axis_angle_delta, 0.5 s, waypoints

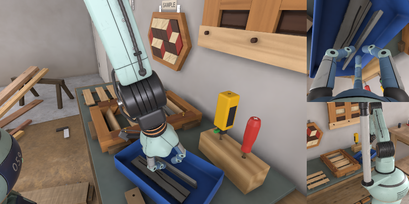R 459 -164 831, 32 12 -94, 88 34 34, 21, tips 0 -16 146, 16 11 146, -17 11 146. Base. Camera 268 -468 1207, 39 79 -47, 90 -44 0

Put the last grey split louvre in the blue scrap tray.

position: 1.0 3.6 5.2; rotation: -0.05 0.82 -0.57 5.1; gripper: 3.2; thumb: 0.0 -0.9 0.0; index: 0.5 0.1 0.0; middle: -0.4 0.1 0.0
